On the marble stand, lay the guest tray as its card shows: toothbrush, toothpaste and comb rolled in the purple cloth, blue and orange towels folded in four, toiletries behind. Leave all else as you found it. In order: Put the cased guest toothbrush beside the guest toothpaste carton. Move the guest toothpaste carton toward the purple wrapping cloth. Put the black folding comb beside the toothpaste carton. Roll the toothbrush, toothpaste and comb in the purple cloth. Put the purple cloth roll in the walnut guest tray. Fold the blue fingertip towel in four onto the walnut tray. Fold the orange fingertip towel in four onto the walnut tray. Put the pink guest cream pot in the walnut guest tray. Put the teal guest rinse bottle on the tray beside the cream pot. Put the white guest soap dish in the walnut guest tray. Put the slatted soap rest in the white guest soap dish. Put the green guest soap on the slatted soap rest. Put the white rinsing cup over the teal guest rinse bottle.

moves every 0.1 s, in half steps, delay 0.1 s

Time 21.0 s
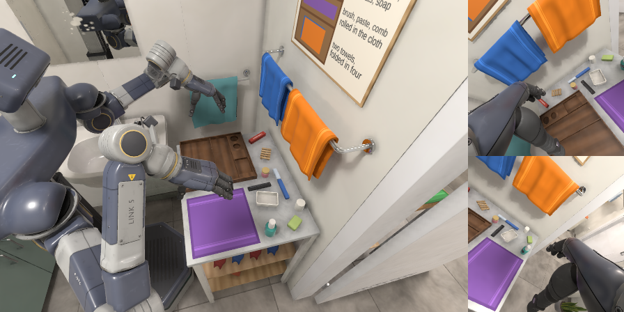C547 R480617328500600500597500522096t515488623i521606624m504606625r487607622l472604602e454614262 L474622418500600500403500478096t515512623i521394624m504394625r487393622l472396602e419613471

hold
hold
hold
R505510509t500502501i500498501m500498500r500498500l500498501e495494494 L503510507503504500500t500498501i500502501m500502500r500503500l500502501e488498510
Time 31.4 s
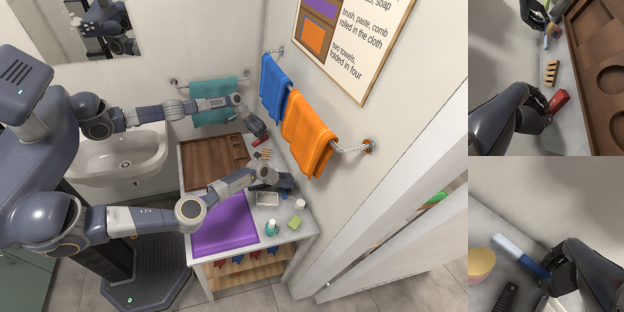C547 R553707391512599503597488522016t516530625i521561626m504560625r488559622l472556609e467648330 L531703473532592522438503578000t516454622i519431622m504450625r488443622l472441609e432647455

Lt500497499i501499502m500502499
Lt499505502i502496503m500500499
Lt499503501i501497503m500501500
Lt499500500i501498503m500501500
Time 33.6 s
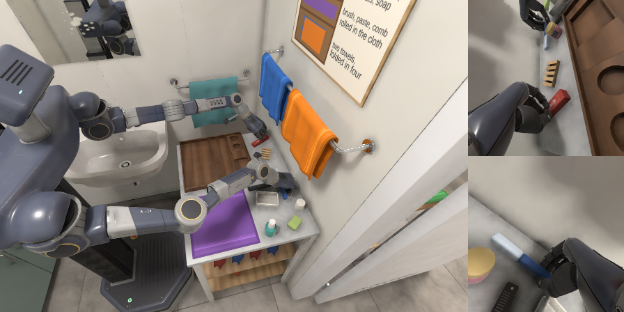C547 R554707391512599503597488522016t516530625i521561626m504560625r488559622l472556609e467648330 L531703473532592522438503578000t517450621i519431622m504452624r488443622l472441609e432647455

Lt499499500
hold
Rm500497499
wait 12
Rt499512497m501496498r500498499
hold
hold
hold
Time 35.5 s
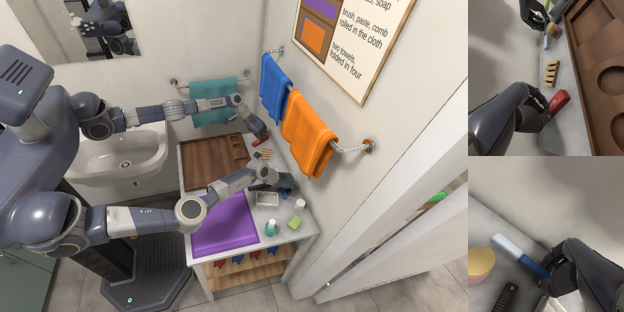C547 R554707391512599503597488522016t516529625i521560626m504559625r488558621l472556609e467648330 L531703473532592522438503578000t517450621i519431622m504452624r488443622l472441609e432647455

hold
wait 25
L486540521t499501500m500499500r500499500l500499500
L486526521t499513503i501495503m499489502r500491501l500492501
L488512520t499524504i501492502m499475502r500485500l500483501
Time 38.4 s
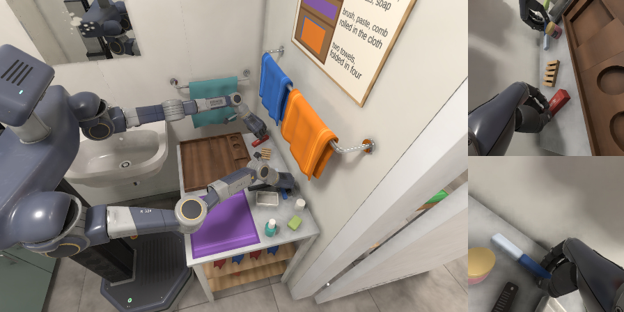C547 R554707391512599503597488522016t515529625i521560626m505559625r488558621l472556609e467648330 L530703474531592523437501578000t517452621i519428624m503450624r488441622l472439610e431647456

L489500514t499529503i501491501m499472501r500482500l501481500
Rt501513497m500497499r500499500 L492492509t499526501i502493501m501483499r500488499l501486499
L495484504m501489499r500490499l500491499
Lm501495500l500496499
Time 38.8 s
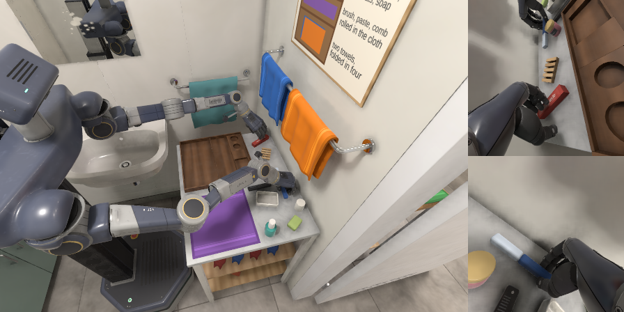C547 R554707392512599502597488522016t515529625i521560626m504559625r487559621l472556609e467648329 L529701476528593525437498577048t515484625i521419625m503423625r488423622l473419610e429648459

L496492495i500501500r500496500
hold
hold
hold
hold
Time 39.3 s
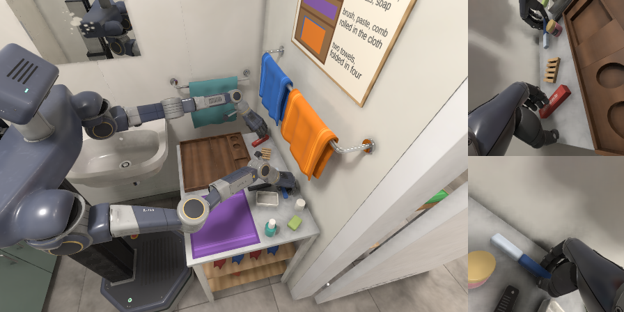C547 R554707392512599502597488522016t515530625i521560626m504560625r487559622l472556609e467648329 L529700476528593526437498577052t515487624i521420625m504420625r487419622l473417609e429647459

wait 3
L500500490500502497500
L502500483503502495500
L505500478504502492500
L506500475504500492500
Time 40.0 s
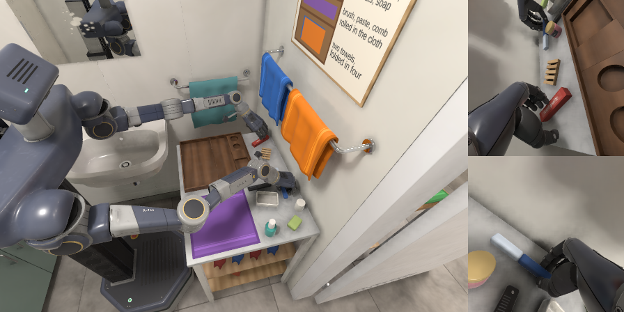C547 R554707392512599502597488522016t515530625i521560626m504560625r487559622l472556609e467648329 L530701473531591527438499578052t515487624i521420625m504420625r487419622l473417609e427650460

L508500475504500492500
L508504475505502491500
L506512482505502493500
L506520488503500495500
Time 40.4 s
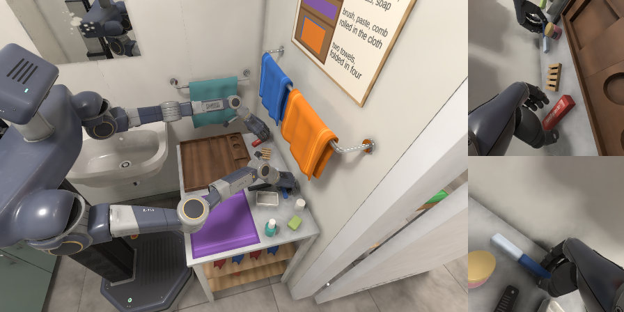C547 R554707392512599502597488522016t515530625i521560626m504560625r487559622l472556609e467648329 L533702469537588530438499578052t515487624i521420625m504420625r488419622l473417609e425654461

L504522492
L499522496
L497518497
L497512497
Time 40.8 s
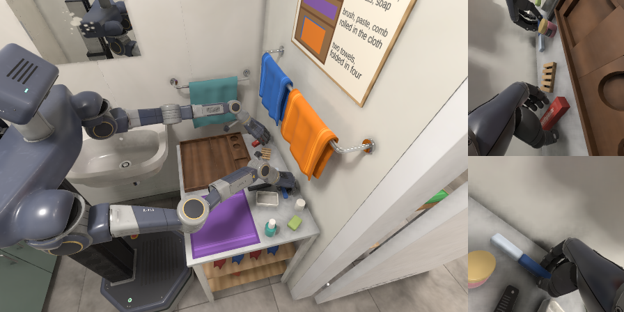C547 R554707392512599502597488522016t515530625i521560626m504560625r487559622l472556609e467648329 L533707468538588530438500578052t515487624i521420625m504420625r488419622l473417609e425656459

Rt501512497r500497499
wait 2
Lt500494500i500505500m500505500r500505500l500506500
hold
Lm500505500r500505500l500506500
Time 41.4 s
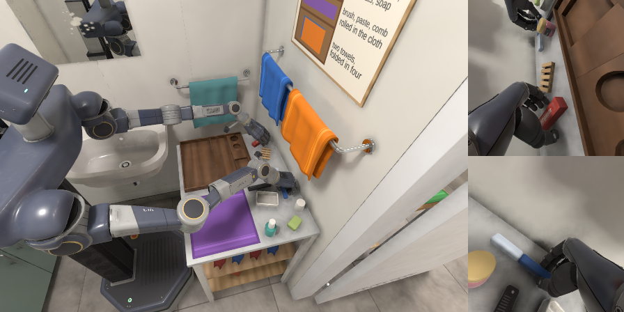C547 R554707392512599503597488522016t516530625i521560626m504560625r487559622l472556609e467648329 L534707468538587530438500578048t515484624i521421625m504422626r488421622l473421609e425656459

L497502500t500496500i500505500m500505500r500505500l500506500
Lt500496500i500505500m500505500r500505500l500506500
Lt500496500i500505500m500505500r500505500l500505500
Lt500496500i500505500m500505500r500505500l500505500
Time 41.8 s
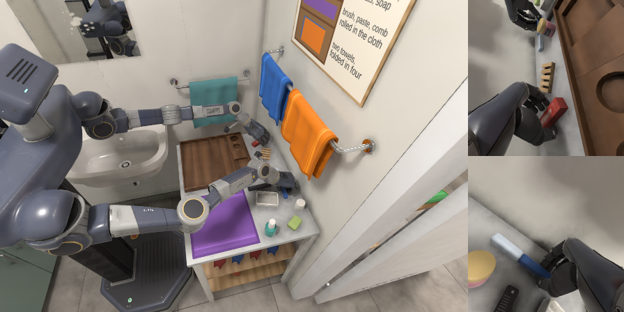C547 R554707392512599503597488522016t516530625i521560626m504560625r487559622l472556609e467648329 L534707468538587530438500578037t515479625i521425626m504429625r488428622l472428609e425656459

Lt500496500i500506500m500505500r500505500l500505500
Lt500496500m500506500r500505500l500505500
Lt500495500i501506500m500506500r500505500l500505500
Lt500495500i501507500m500506500r500505500l500505500
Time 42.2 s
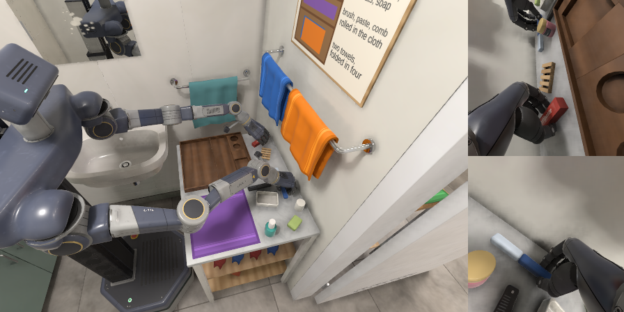C547 R554707392512599503597488522016t516530625i521560626m504560625r487559622l472556609e467648329 L534707468538587530438500578028t515474625i520428626m504435626r488434622l472434609e425656459

Lt500498500m500506500r500505500l500505500
Lt500500499i500508499m500501499r500505500l500505500
Li500508499r500505500l500505500
Li500508500r500505500l500505500
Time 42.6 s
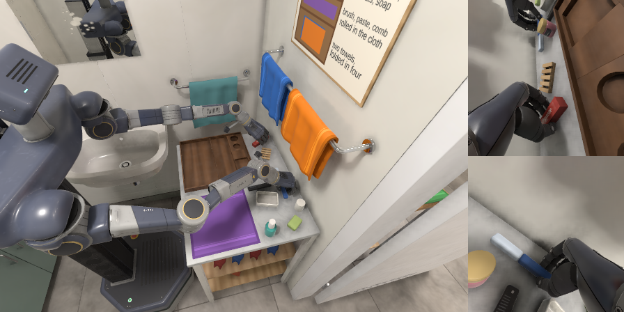C547 R554707392512599503597488522016t516530625i521560626m504560625r487559622l472556609e467648329 L534707468538587530438500578023t515474625i521435626m504437626r488440622l472440609e425656459

Li500506500r500505500l500505500
Li500503499r500503500
Lt500494499i500504498m500502499r500499500l501497500
Lt501488497i500507497m500503499
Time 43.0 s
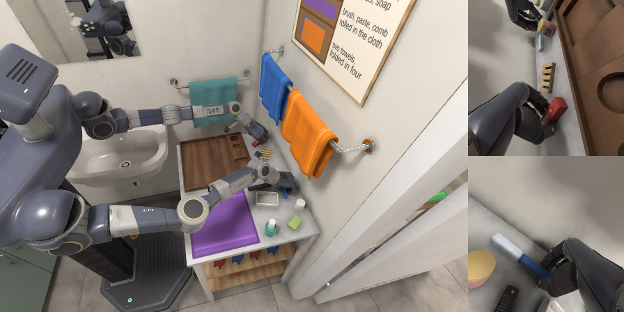C547 R554707392512599503597488522016t516530625i521560626m504560625r487559622l472556609e467648329 L534707468538587530438500578022t515475624i521438626m504437625r488445622l472446609e425656459

Lt501484497i500508498m500504499r500498500
Lt501486497l500499500
Li500510498m501505499r500501500l500501500
Li500510497r500501500
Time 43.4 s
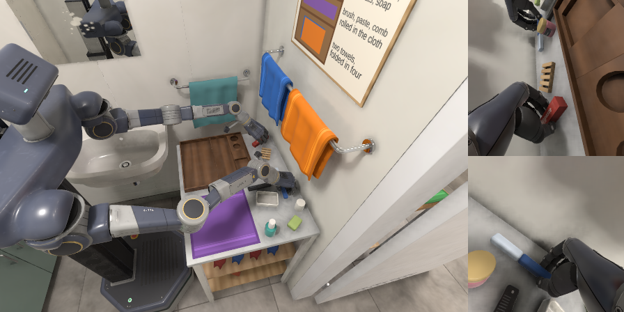C547 R554707392512599503597488522016t516530625i521560626m504560625r487559622l472556609e467648329 L534707468538587530438500578019t516472624i521437626m503438625r488443621l473441609e425656459

Lm501505498
Lm500505498
hold
hold
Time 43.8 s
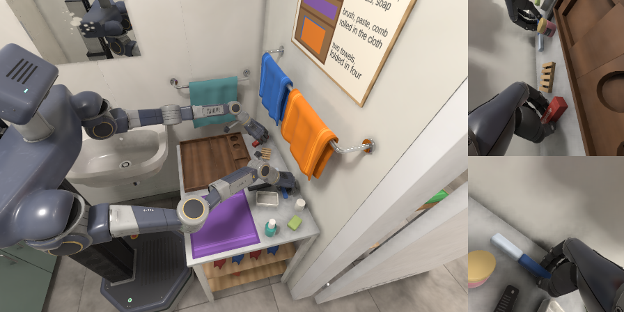C547 R554707392512599503597488522016t516530625i521560626m504560625r487559622l472556609e467648329 L534707468538587530438500578019t516472624i521438626m504438625r488444621l473443609e425656459

R495486497 L494488499
R495468497 L492468496e499484514
R492446493 L491446492t500488497i499508497
R485434491 L486438489t500491498i499507498m500504499
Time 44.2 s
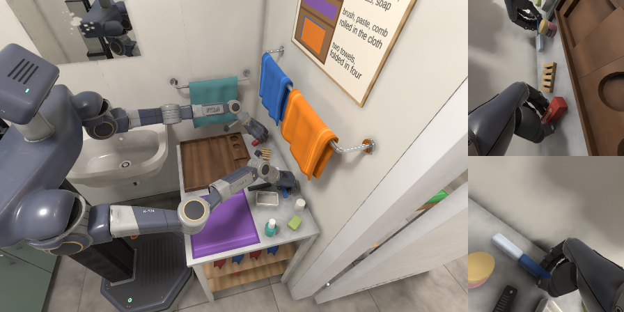C547 R554703392512599502597488522016t516529625i521560626m504559625r487558621l472556609e468646326 L533703468538588530438500578019t516472624i521438626m504438625r488444621l473443609e423654462

R475436484 L481444482
R462444479 L476452480500496500500
R446452469e507490433 L469460474500492500500
R433456462e504488422 L462464469500490500500
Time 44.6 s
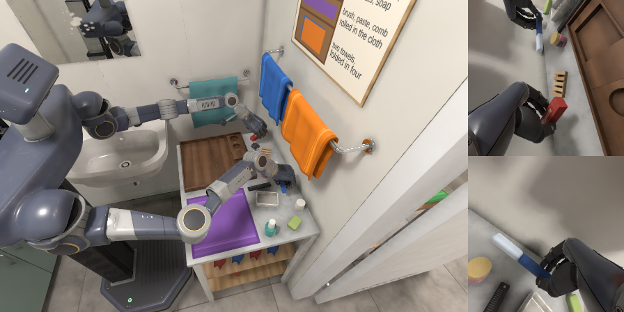C547 R548690388512599503597488522016t516529625i521560626m504559625r487558621l472556609e470643313 L529692465537587531436500577020t515473624i521438626m504438626r488444621l473443609e418653468

R421460450e498492414 L457468466500486500500t501489497
R415464445e492498417 L453472464500484500500t501488497i500508498m500504498
R414472441e486500419 L450478461500482500500t501486496
R415480440e482502424 L449484456498480501500i500509497m500505498
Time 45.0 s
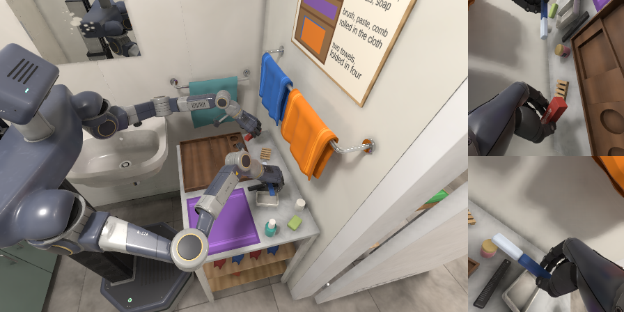C547 R531681378513599503597487522016t516529625i521560626m504559625r487558621l472556609e469642294 L520685457534587535428500570020t516472624i521438626m504438626r488444621l473443609e409653473

R424488441e479506430 L451490455498480501500t501486496e480496514
R435494439e476508435 L452494454500482500500
R444496434e471508436 L453496448500480500500m501505498
R449500428e465508431 L449500441498478501500
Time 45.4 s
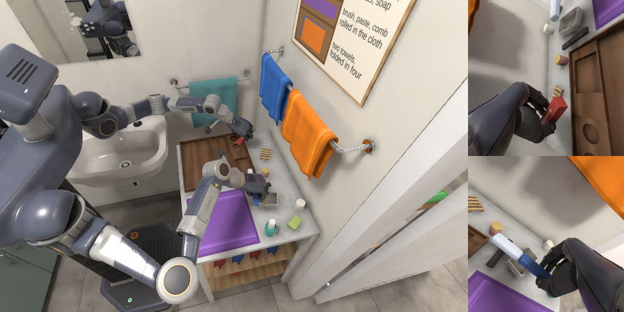C547 R516679364513599503597487522016t516529625i521560626m504559625r487558621l472556609e463643279 L509683448529587540419500559019t516472624i521438626m503438625r488444621l473443609e405653476

R453500420e454510421 L449502433500476503500
R456500410t499512497e443510417 L449502428501476502500
R461500403e433510418 L450502422500474500500
R465500402e426510424 L450502419500472500500
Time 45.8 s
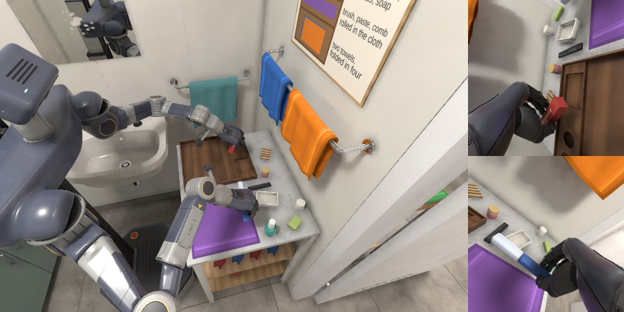C547 R506679346512599503597487522016t516529625i521560626m504559625r487558621l472556609e451645261 L498684433521587544410500543019t516472624i521438626m504438625r488444621l473443609e408656473

R471500407e420508426 L453504417500472500500
R475500412e420506439 L456506417500474500500
R484500420e426504449 L461506416501474502500
R492498429e435500460 L465506418501476502500
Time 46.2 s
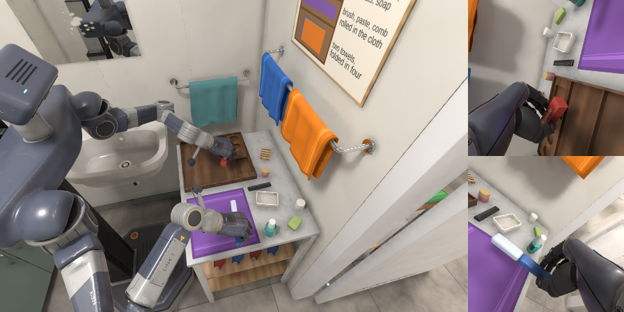C547 R500679326512599503597488522016t516529625i521560626m504559625r487558621l472556609e434647247 L488685415512587547403500524019t516472624i521438626m504438625r488444621l473443609e421658463

R498500437 L472508420500478500500
R500500443 L476510422500478500500
R503502449 L477514421498478501500
R504504451 L479516420498480501500
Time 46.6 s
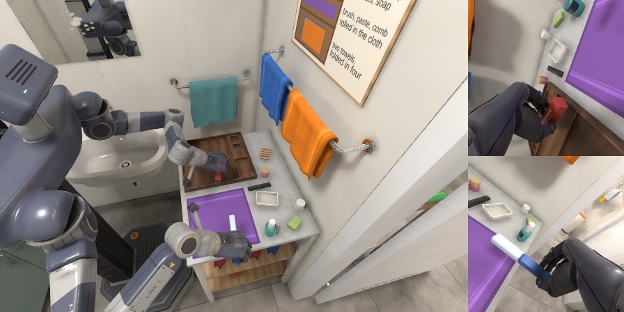C547 R501679312512599503597488522016t516529625i521560626m504559625r487558621l472556609e422647242 L482687398504587548400500507019t516472624i521438626m504438625r488444621l473443609e433660446

R504506453 L482518417501480502500t501488497i499507498
R503508456e466500489 L485522417501480502500t501487497i499508498e531502405
R503510459 L486524416500482500500t501490498i499506498m500504498e532480412
R503510462 L489524416499482498500t501489497i500507498e531466414
